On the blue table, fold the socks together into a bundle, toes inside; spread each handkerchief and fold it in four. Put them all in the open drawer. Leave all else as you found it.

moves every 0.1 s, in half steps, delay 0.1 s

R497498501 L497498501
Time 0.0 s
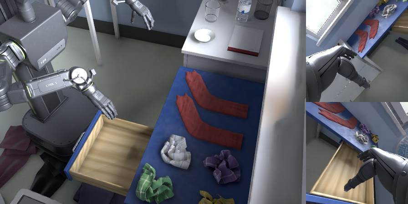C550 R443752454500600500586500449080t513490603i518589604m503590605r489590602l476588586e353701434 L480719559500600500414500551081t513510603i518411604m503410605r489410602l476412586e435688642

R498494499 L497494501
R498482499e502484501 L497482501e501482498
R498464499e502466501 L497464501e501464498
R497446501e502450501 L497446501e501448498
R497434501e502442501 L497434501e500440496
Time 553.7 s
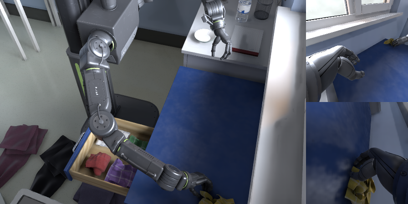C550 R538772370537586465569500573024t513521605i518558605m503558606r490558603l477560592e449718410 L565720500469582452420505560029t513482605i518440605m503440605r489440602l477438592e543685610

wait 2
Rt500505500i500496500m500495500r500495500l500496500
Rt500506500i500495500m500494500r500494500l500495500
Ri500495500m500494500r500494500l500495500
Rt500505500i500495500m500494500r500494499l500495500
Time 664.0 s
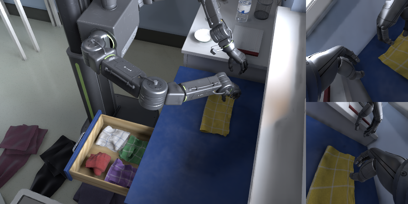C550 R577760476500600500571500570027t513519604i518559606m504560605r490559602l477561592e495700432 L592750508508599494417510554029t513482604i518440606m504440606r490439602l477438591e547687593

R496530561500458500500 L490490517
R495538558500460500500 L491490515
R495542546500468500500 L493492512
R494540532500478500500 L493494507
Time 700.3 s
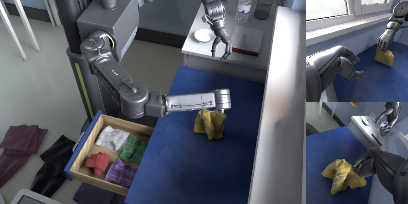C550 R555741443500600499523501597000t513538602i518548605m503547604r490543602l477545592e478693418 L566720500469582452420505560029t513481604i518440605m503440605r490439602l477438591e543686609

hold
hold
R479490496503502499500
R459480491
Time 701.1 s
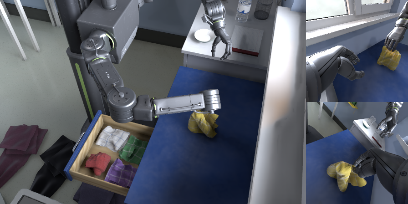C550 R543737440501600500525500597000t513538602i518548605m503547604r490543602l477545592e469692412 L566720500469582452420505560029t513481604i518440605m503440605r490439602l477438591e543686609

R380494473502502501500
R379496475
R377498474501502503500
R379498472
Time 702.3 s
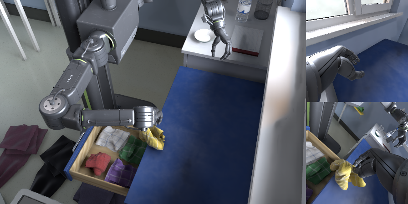C550 R489739425501600501527499596000t513538602i518548605m503547604r490543602l477545592e414695409 L565720500469582452420505560029t513481604i518440605m503440605r490439602l477438591e543687609

R417534467e437476529
R417538467e441474527
R428532472e458470523
R450520481e474478515
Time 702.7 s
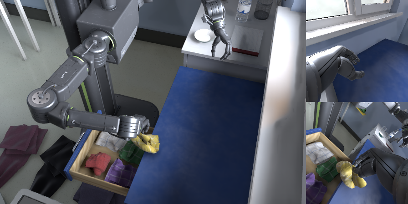C550 R476745420500600501527499596000t513538602i518548605m503547604r490543602l477545592e403692413 L565720500469582452420505560029t513481604i518440605m503440605r490439602l477438591e543686609

Re491484506
R489504495
hold
hold
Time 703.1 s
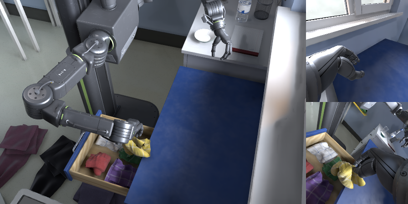C550 R472747418500600501526499596000t513538602i518548605m503547604r490543602l477545592e400688415 L565720500469582452420505560029t513481604i518440605m503440605r490439602l477438591e543686609

hold
hold
hold
hold
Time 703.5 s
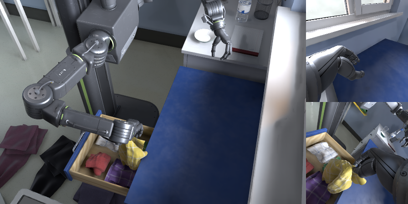C550 R471747418500600501526499596000t513538602i518548605m503547604r490543602l477545592e400688415 L565720500469582452420505560029t513481604i518440605m503440605r490439602l477438591e543686609

hold
hold
hold
hold
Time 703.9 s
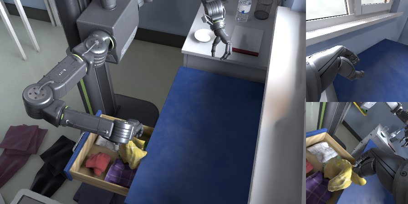C550 R471747418500600501526499596000t513538602i518548605m503547604r490543602l477545592e400688415 L565720500469582452420505560029t513481604i518440605m503440605r490439602l477438591e543686609

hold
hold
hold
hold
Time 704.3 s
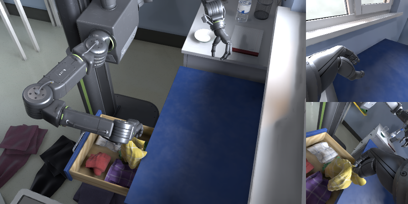C550 R471747418500600501526499596000t513538602i518548605m503547604r490543602l477545592e400688415 L565720500469582452420505560029t513481604i518440605m503440605r490439602l477438591e543686609

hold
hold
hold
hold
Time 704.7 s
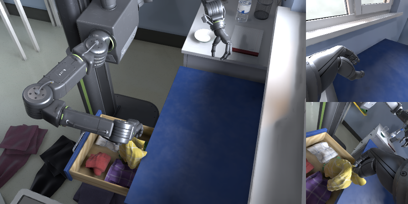C550 R471747418500600501526499596000t513538602i518548605m503547604r490543602l477545592e400688415 L565720500469582452420505560029t513481604i518440605m503440605r490439602l477438591e543686609

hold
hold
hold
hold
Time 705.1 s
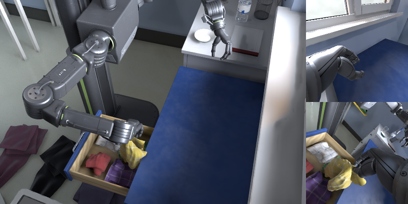C550 R471747418500600501526499596000t513538602i518548605m503547604r490543602l477545592e400688415 L565720500469582452420505560029t513481604i518440605m503440605r490439602l477438591e543686609

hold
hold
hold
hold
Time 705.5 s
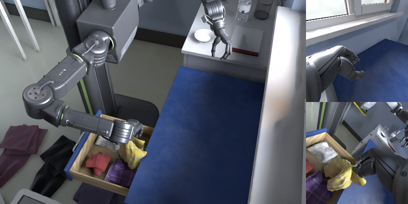C550 R471747418500600501526499596000t513538602i518548605m503547604r490543602l477545592e400688415 L565720500469582452420505560029t513481604i518440605m503440605r490439602l477438591e543686609

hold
R498482503
R498464503e498486503
R497442505e493470507
R496426507e498444511
R498416508e502430513
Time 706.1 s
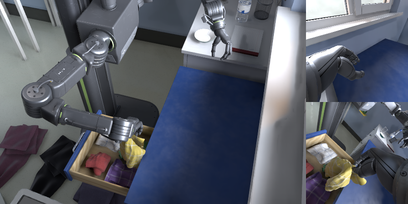C550 R471743418500600500526500596000t513538602i518548605m503547604r490543602l477545592e399686416 L565720500469582452420505560029t513481604i518440605m503440605r490439602l477438591e543686609

R499412509e506414518
R505410510500500500500e511410521
R509412512e516410524
R519414514503502499500e522418521
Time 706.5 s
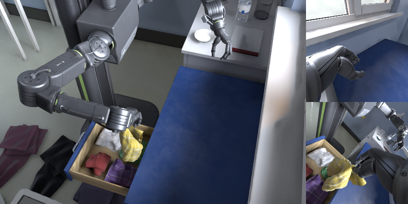C550 R471729419500600500527500596000t513538602i518548605m503547604r490543602l477545592e399673419 L565720500469582452420505560029t513481604i518440605m503440605r490439602l477438591e543686609

R527418517504504498500e528426520
R538422519507506497500e534438514
R544428520507508497500e536450510
R550432521507508497500e538464502
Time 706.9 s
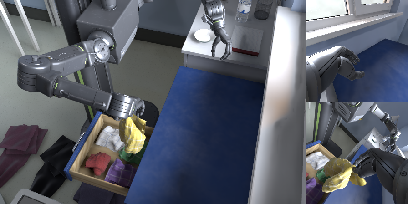C550 R475715421500600502528498596000t513538602i518548605m503547604r490543602l477545592e403661422 L565720500469582452420505560029t513481604i518440605m503440605r490439602l477438591e543686609

R556438523507508497500e540476496
R562444524507508497500e541490487
R566448526507508497500e544498482
R569454526507508497500e550494484
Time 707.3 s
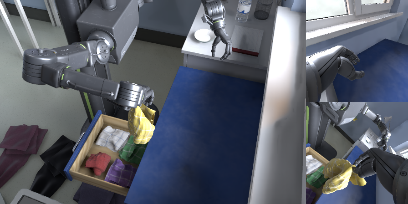C550 R484705424501600505532495594000t513538602i518548605m503547604r490543602l477545592e410655422 L565720500469582452420505560029t513481604i518440605m503440605r490439602l477438591e543686609

R570458527505508496500e552490488
R572462528504508498500e557492488
R575464527504508498500e558498486
R575468527504508498500e562502484
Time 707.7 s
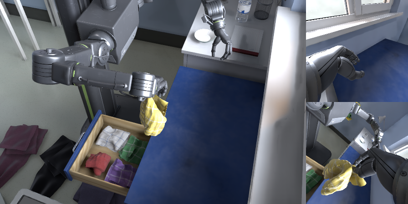C550 R496697428503600508536492593000t513538602i518548605m503547604r490543602l477545592e418654420 L565720500469582452420505560029t513481604i518440605m503440605r490439602l477438591e543686609

R578470527505510496500e561502486
R578470527505510496500e564502488
R578472527505510496500e565502490
R578472527505510496500e567502494
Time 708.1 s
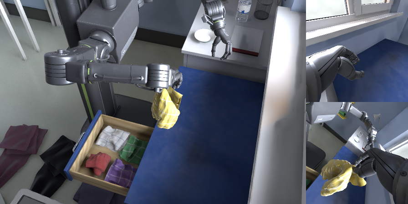C550 R509692433504599510541490591000t513538602i518548605m503547604r490543602l477545592e428654418 L565720500469582452420505560029t513481604i518440605m503440605r490439602l477438591e543686609

R579474525505510496500e568502497
R580476526505510496500e570502501
R581478524505510496500e571502504
R581480524505510496500e571500506
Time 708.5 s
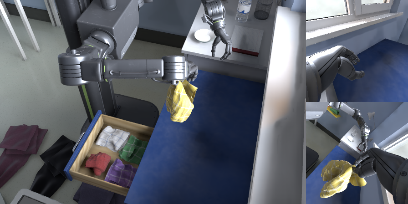C550 R522688437506599512545487588000t513538602i518548605m503547604r490543602l477545592e439654417 L565720500469582452420505560029t513481604i518440605m503440605r490439602l477438591e543686609

R580482523505510496500e567502509
R567486520502510497500e560506506
R552488515502508497500e546512502
R529492511
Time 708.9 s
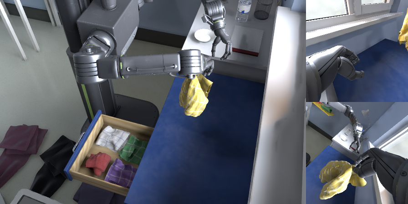C550 R536685440508599514550484585000t513538602i518548605m503547604r490543602l477545592e450654419 L566720500469582452420505560029t513481604i518440605m503440605r490439602l477438591e543686609

R511496505
hold
hold
hold
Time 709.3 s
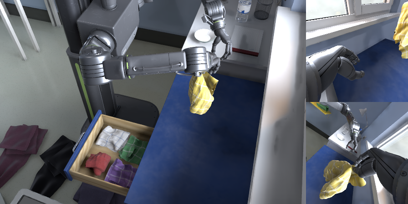C550 R540684441509599515551483584000t513538602i518548605m503547604r490543602l477545592e453655419 L565720500469582452420505560029t513481604i518440605m503440605r490439602l477438591e543686609

hold
hold
hold
hold
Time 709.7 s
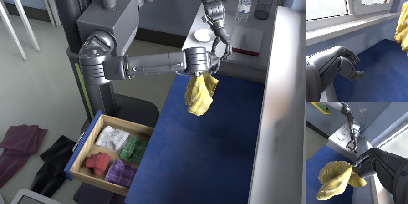C550 R540684441509598515551483584000t513538602i518548605m503547604r490543602l477545592e453655419 L566720500469582452420505560029t513481604i518440605m503440605r490439602l477438591e543686609

hold
hold
hold
hold
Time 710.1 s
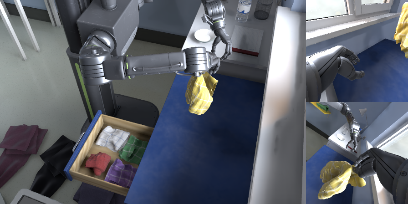C550 R540684441509598515551483584000t513538602i518548605m503547604r490543602l477545592e453655419 L565720500469582452420505560029t513481604i518440605m503440605r490439602l477438591e543686609

hold
hold
hold
hold
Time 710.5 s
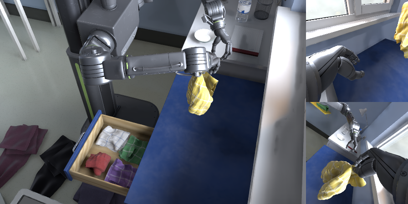C550 R540684441509598515551483584000t513538602i518548605m503547604r490543602l477545592e453655419 L565720500469582452420505560029t513481604i518440605m503440605r490439602l477438591e543686609

hold
hold
hold
hold
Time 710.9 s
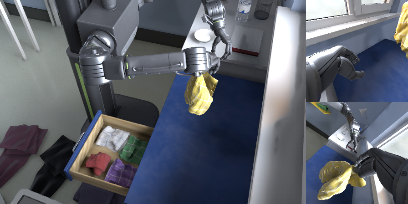C550 R540684441509598515551483584000t513538602i518548605m503547604r490543602l477545592e453655419 L566720500469582452420505560029t513481604i518440605m503440605r490439602l477438591e543686609

R497492501500506500500 L497496498495500504500t500501500i500498500m500499499r500499500l500499500
R497486501500514500500e490502496 L494494494490500508500m500499499
R497476498500524500500e483504494 L493490489484500514500m500499500
R495470497500530500500e476506493 L492488483480502518500t500501500
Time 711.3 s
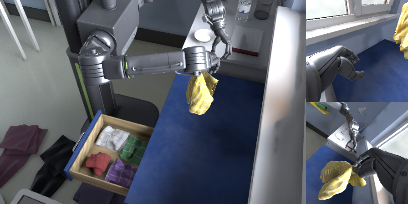C550 R540683441509598515553483583000t513538602i518548605m503547604r490543602l477545592e452655418 L565720500467580450420505560030t513482604i518439605m503439605r490439602l477437591e543687609

R493468496500534500500e475506491 L489488479476502520500
R495466497501536498500e474504493 L489488477475502522500
R495466497501538498500e475502494 L489488477475500522500
R495466497501536498500e477496500 L489488477475500522500
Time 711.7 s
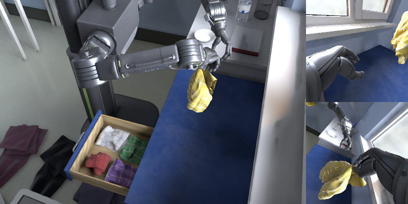C550 R539679440512598513568483572000t513538602i518548605m503546604r490543602l477545592e448656417 L564718496459570441420504561031t512483604i518438605m503439605r490438602l477437591e544690609

R495464497498536499500e478488505 L489490477475500522500
R495466497498536499500 L488492474475502522500
R495466497498536499500 L486492473473500521500
R497466498500538500500 L486492473474500519500
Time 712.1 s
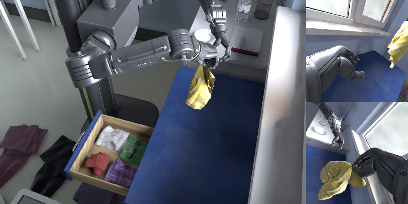C550 R539673439515598510581482556000t513538602i518548605m503546604r490543602l477545592e444654417 L562715491450555433420502561031t512483604i518438605m503439605r490438602l477437591e544695608

R495466497500538500500 L486492473474500519500
R497466498500538500500 L486494473476500520500
R497468498500536500500l500499500 L485494472475500522500
R496468500500536500500 L485494472475500522500
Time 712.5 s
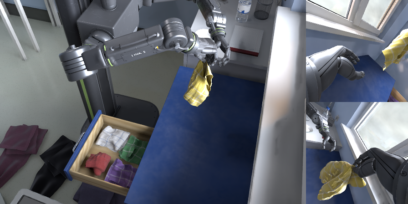C550 R538668439516598507591482537000t513538602i518548605m503546604r490543602l477545592e440650420 L559714486445539426420501561031t512483604i518438605m503439605r490438602l477437591e545702605

R494468499500536500500 L483494471473500521500
R497466498498536499500 L484496469474500519500
R497468498498536499500 L482496468474500519500
R497470498498536499500 L484496469477500519500
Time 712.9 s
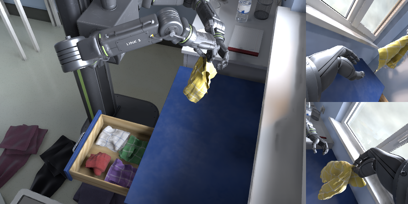C550 R538663438517598503597482518000t513538602i518548605m503546604r490543602l477544592e437645424 L557713481441521422420500561031t512483604i518438605m503439605r490438602l477437591e545710601

R496474500500530500500 L483498473481500516500
R497480501500524500500 L489498479484500514500
R497486501 L491498488
L496498495
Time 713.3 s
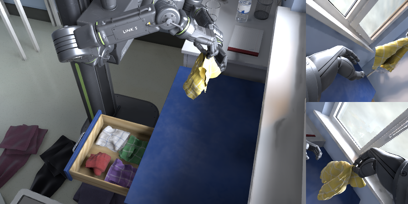C550 R538659437518598500598482500000t513538602i518548605m503546604r490543602l477544592e435640429 L555712476439506421421500561031t512483604i518438605m503439605r490438602l477437591e543719597

L496498500497498501500
L497498501
hold
hold
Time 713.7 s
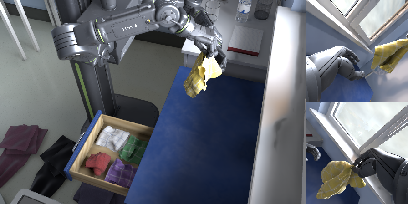C550 R538658437518598500598482498000t513538602i518548605m503546604r490543602l477544592e435639430 L554712475440503420420500560031t512483604i518438605m503439605r490438602l477437591e543720596

hold
hold
R498500503
hold
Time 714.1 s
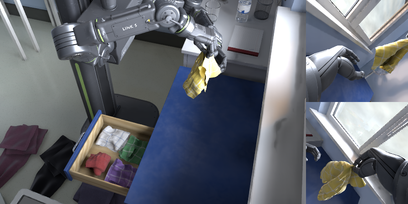C550 R538658437518598500598482498000t513538602i518548605m503546604r490543602l477544592e435639430 L554712475440503420420500560031t512483604i518438605m503439605r490438602l477437591e543720596

hold
R498498503
hold
hold
hold
